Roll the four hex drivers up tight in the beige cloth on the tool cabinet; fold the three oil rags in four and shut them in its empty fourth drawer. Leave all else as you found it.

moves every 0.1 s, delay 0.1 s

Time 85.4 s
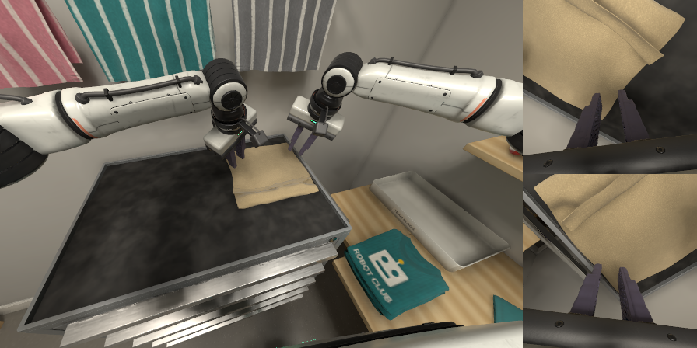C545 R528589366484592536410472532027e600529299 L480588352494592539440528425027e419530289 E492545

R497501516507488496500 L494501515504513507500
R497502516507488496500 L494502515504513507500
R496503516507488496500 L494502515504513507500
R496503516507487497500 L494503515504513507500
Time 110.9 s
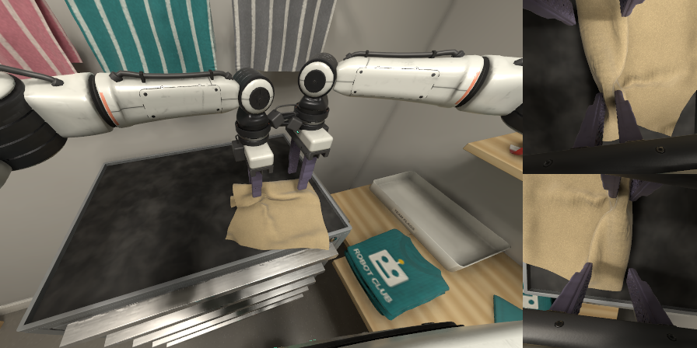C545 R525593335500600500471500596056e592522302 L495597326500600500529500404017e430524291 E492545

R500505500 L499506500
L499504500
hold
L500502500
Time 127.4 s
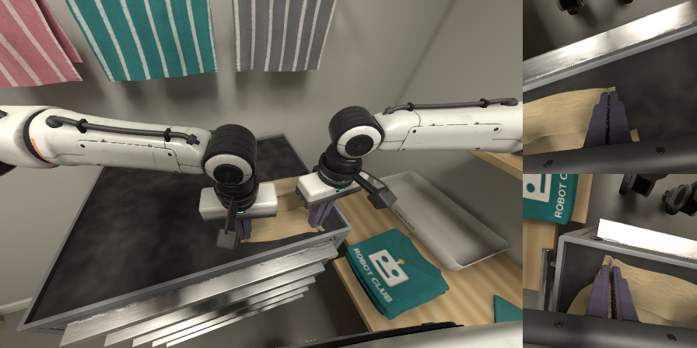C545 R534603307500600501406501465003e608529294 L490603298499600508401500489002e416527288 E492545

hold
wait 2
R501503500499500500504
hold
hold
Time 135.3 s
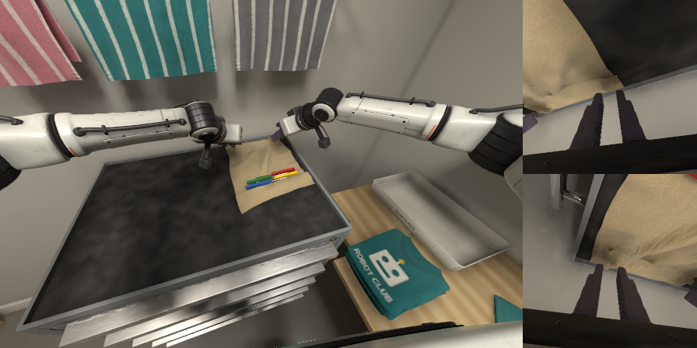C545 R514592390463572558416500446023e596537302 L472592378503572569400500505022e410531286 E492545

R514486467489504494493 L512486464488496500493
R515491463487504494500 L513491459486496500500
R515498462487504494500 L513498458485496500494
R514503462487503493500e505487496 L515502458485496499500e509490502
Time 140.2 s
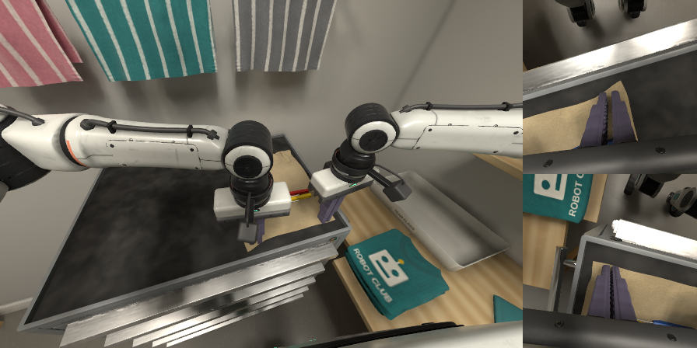C545 R541603309499600501408500461002e614530289 L497603295501600500401501485007e421531290 E492545

R502504495
hold
hold
hold
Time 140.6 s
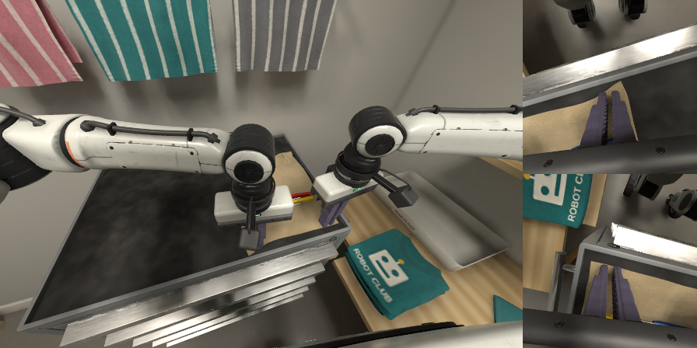C545 R542603307499600501408500461008e615530288 L497603293501600500401501485007e422531290 E492545

hold
R501501499 L500497500
R501496499 L500493500
R500488500 L500486501
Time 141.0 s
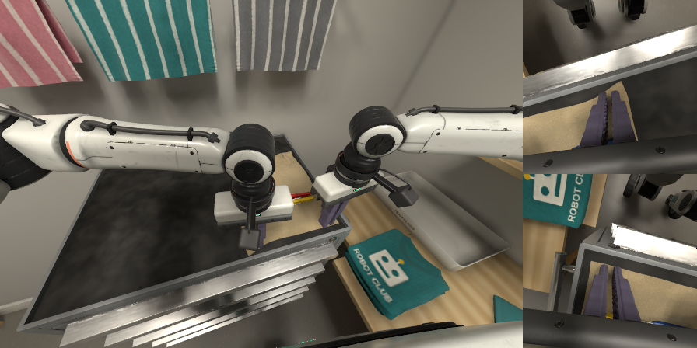C545 R542603307500600500408500461009e615530288 L497602293500600500401500485007e422530290 E492545

R499482501 L500481502
R499483504502499501500 L499483505502500501500
R497487509505499502500e501491497 L498487510505501501500
R494490520507499503500 L496490521508502501500
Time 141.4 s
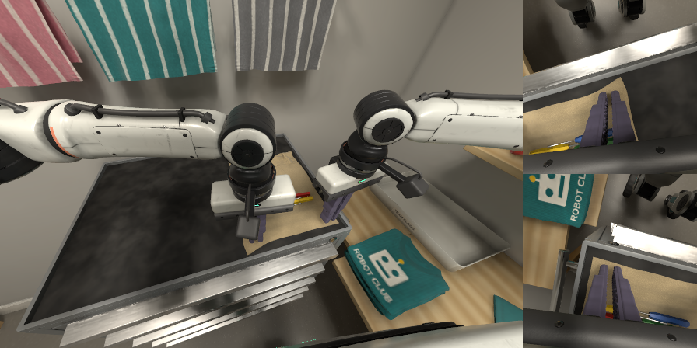C545 R542596308498600502408499460009e615527287 L497595295500600502401500486007e422526289 E492545

R490491531509498504500 L493491532510502501500
R486492541509497504500 L491493542510502501500
R484493547510498504500 L490494548510502501500e494493497
R484494549510498505500 L489495551511502501500e494493497
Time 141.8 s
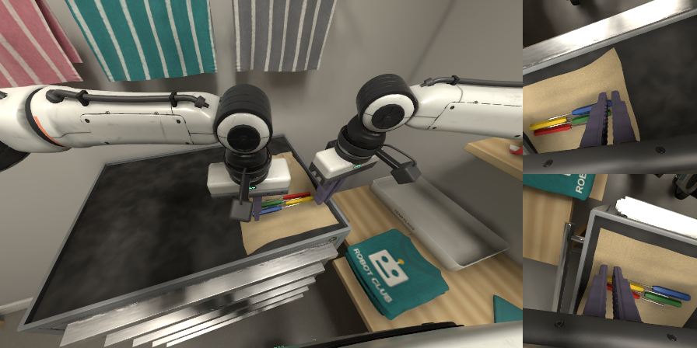C545 R536593323493599515409500458009e612526290 L493592310499599516401500489007e420523288 E492545

R484495549510497505500 L489495550511502501500
R486497546511498505500 L489498547511503501500
R487500542511498506500 L490500544512503501500
R487503540512498506500e496506504 L491503541513503501500
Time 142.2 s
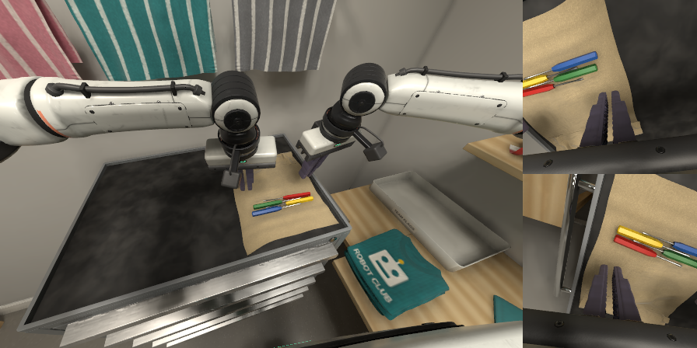C545 R530591344485594529411500455009e609528293 L488590331498595532400500493007e418523288 E492545

R487506540512498506500e496506504 L491506540514503500500
R487509540512498506500 L490509539514503500500
R488511537512498506500 L490511537513503500500
R491510528510498505500 L493510528510502500500
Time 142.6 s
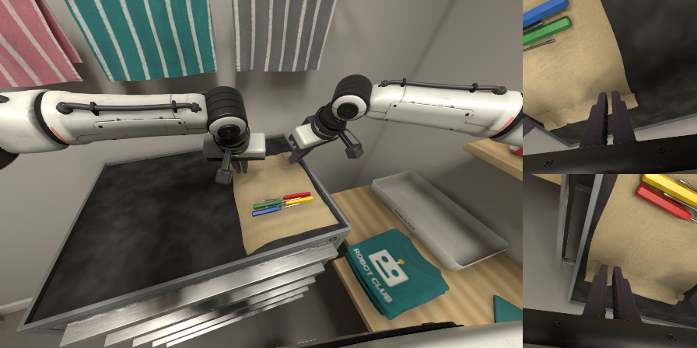C545 R524594361476587544413500452009e606532296 L484593349499587550400500498007e415527287 E492545

R495507517506499503500 L496506517506501500500
R498503507503499502500 L498502507503500500500
L499500502
hold
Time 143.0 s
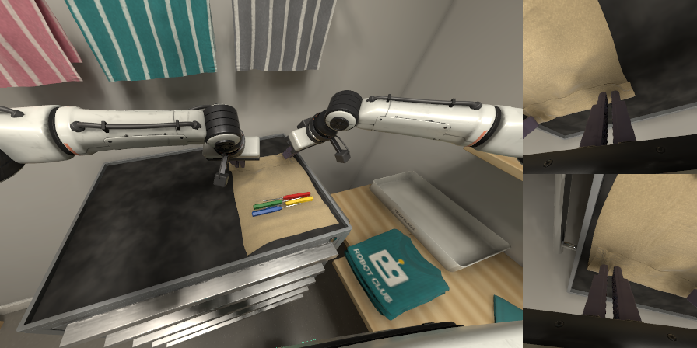C545 R522596368471582550414500450009e606534296 L482596355499582557400500499007e414529287 E492545

R500500500
hold
R500502500 L500501502
R500505501500501500500 L500503504
R500509501 L500506507
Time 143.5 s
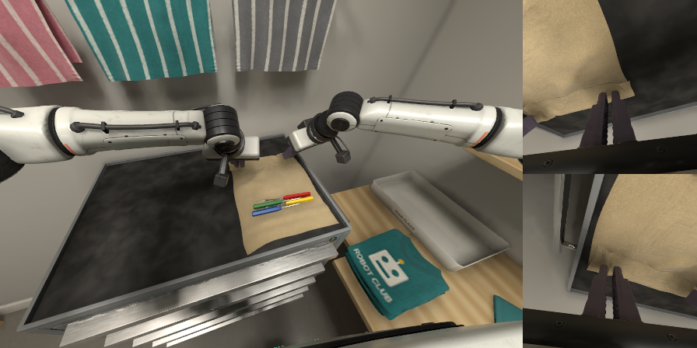C545 R522597368471582550413500450009e606535296 L482596356499582557400500499007e415529288 E492545

R499511501 L499508509501500500500
R499510500 L499509506
R500509500 L499509503
R500506501 L500508502e502502501
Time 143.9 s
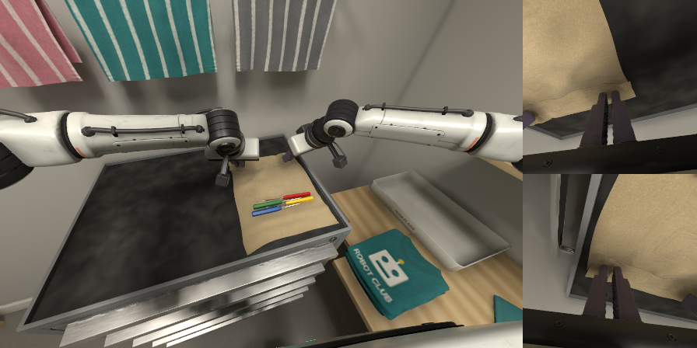C545 R522601368471582550413500450009e605537296 L482599359499582557400500499007e415532288 E492545

R499502504 L500507501e503499501
R498502508 L500504503e503499501
R497502511 L499502505e502502501
R496502514 L497502509
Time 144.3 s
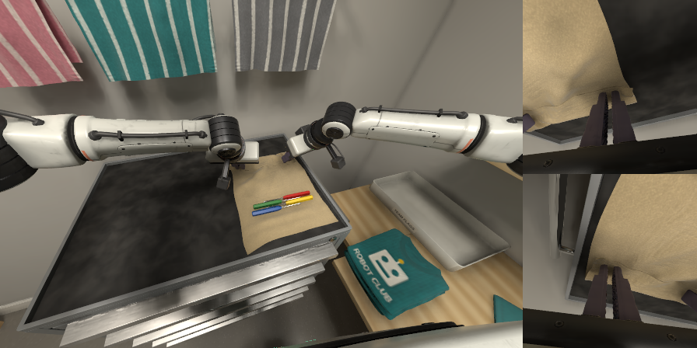C545 R521602370471582550413500450009e604537298 L482602360499582558400500499007e416532289 E492545

R496502516 L496501512
R496502517 L496501514
R496502517 L496501516
R496502516 L495501516
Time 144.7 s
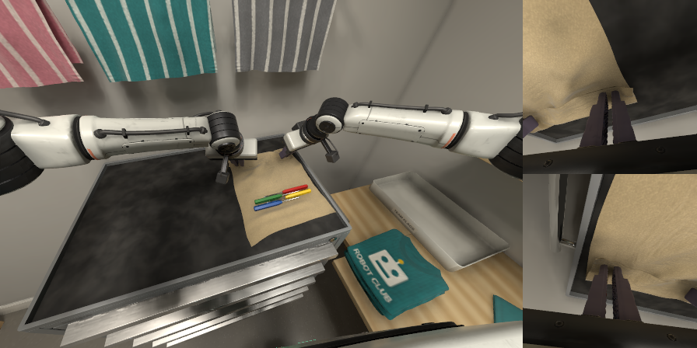C545 R519602377471582550413500450009e599538301 L480602365499582557400500499007e417533289 E492545

R496502515 L495501514
R497502515 L496501514
R496502516 L496501515
R496502517 L496501516
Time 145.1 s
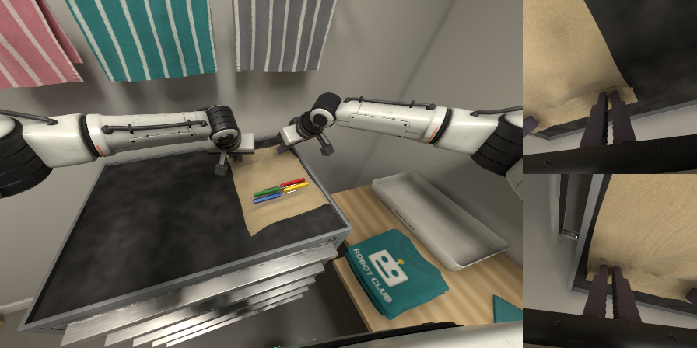C545 R518602384471582550413500450009e594538303 L478602372500582557400500499007e419534290 E492545

R496502516 L496502515
R496503514 L496502514
R497503512 L496502511
R498503509 L497501508
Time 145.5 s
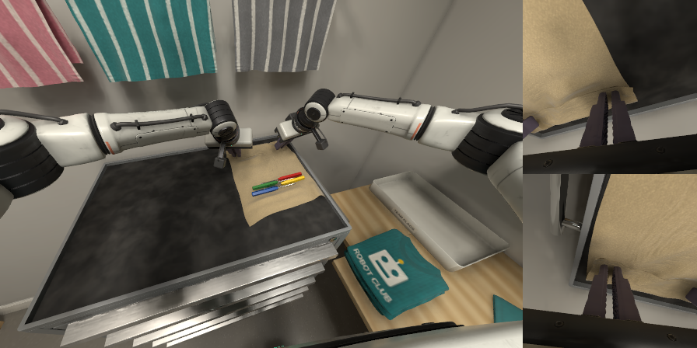C545 R516602389471582550413500450009e590539305 L477602377500582557400500499007e421535290 E492545

R499502505 L499501505
R500498502e497495502 L500497502
R500494500 L501493500
R501488499 L501488499
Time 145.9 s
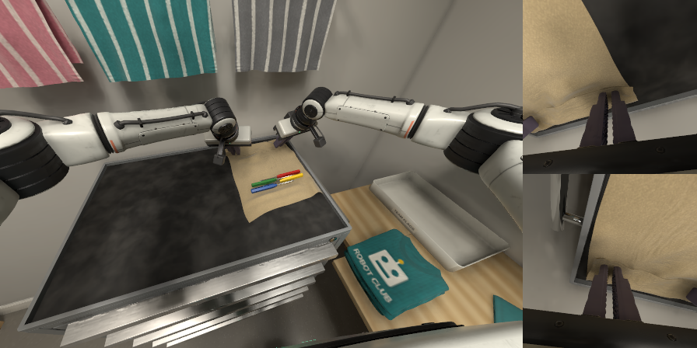C545 R515601391471582550413500451009e588538305 L476601379499582557400500499007e421535290 E492545

R501485497 L501485497
R501488496 L500487497
R501492497 L500492498
hold
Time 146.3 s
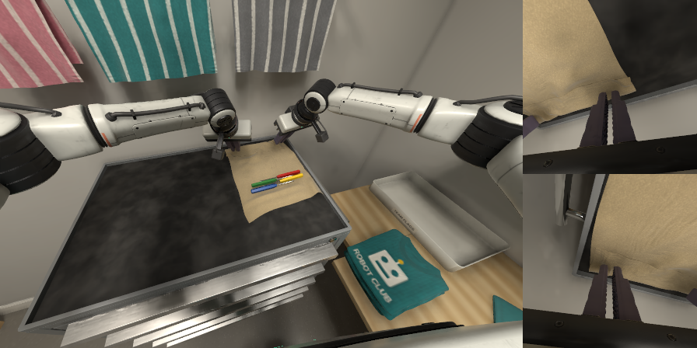C545 R516596390471582550413500451009e590536305 L476596378500582558400500499007e420532290 E492545

hold
hold
R500500499499502500500 L500499499499498500500
R502498497497505501500 L501498496499496499506
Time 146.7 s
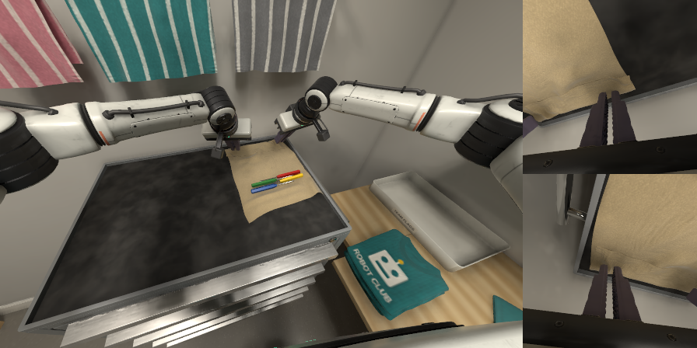C545 R516596390471582550413500451009e590536305 L476596378499582557400500498007e421532290 E492545

R503496494496508502500 L502496493498492496500
R505495491495511503505 L502495490497488494504
R505495489494513503500 L503495488496487494500
R505495489493513503504 L503495487496487494500
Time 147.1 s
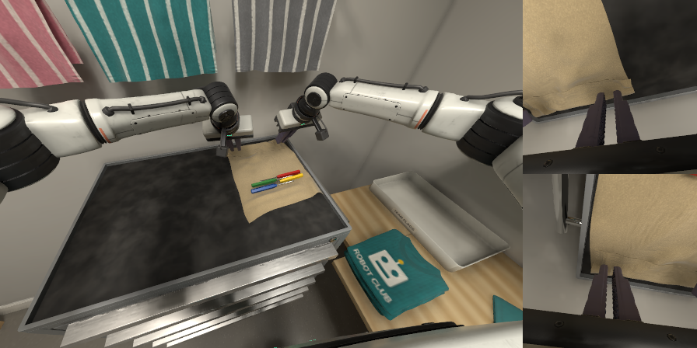C545 R518594387476584548407494464009e590534304 L477594374497584554401506484013e422531290 E492545

R505495489494513503500 L503496488496486494500e504495500
R505496488494513503505 L503497487496486494500e506493501
R505497488493513503500e501492499 L504497487496486495500e505497500
R505496488493513503500 L505496487496487495504e504497500
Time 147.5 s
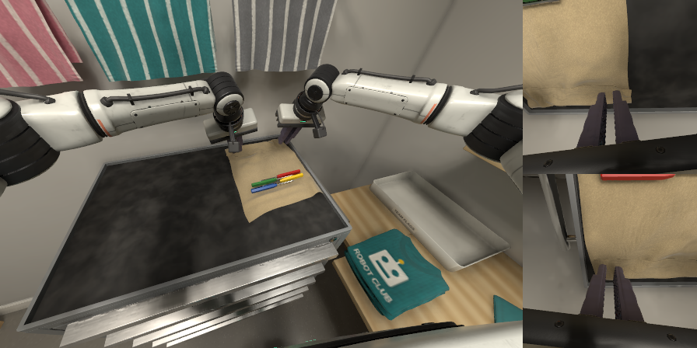C545 R519592382480587545403487481013e591532304 L478592369494587549407513466011e423529290 E492545

R505497487494513503500 L505497486496487494500
R506498486494513503503 L505497486496486494505
R505498486494513503500 L505498486496487494500
R505498486493513504500 L505499486496487494500
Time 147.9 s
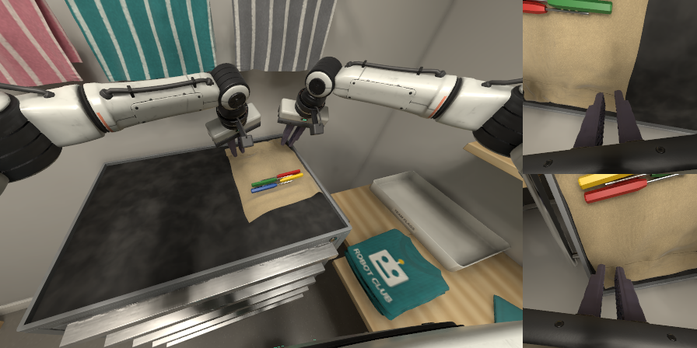C545 R522590377484590540402482503016e592529304 L481590363493590542417518447016e425528290 E492545

R505498486493513504500 L505499485496486494500
R505499486494513503503 L507499485496486494503
R504499486494513503500 L507499485497487494500
R505499486493513503500 L506500485497487494500
